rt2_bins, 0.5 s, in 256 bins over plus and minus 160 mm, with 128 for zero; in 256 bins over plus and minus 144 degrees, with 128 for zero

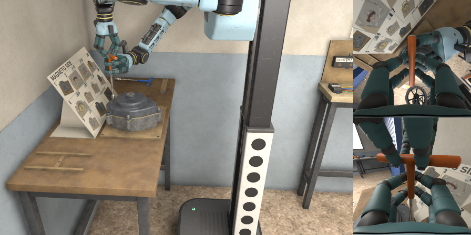R 518 -46 1091, 45 89 1, 89 -45 -1, 0, tips 18 -7 130, 19 5 130, -19 7 130, -19 -5 130. L 512 -57 1146, 0 0 -100, -73 -68 0, 9, tips 18 12 130, 19 -13 130, -19 -13 130, -19 12 130. Base. Camera 157 1165 1520, 5 -88 -47, -100 -6 0

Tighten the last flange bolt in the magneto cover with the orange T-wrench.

0 128 128 128 128 128 128 255 128 132 126 128 122 125 128 122 125 128 134 124 128 128 128 128 128 78 255 128 128 128 128 128 128 128 128 128 128 128 128 128 128 128
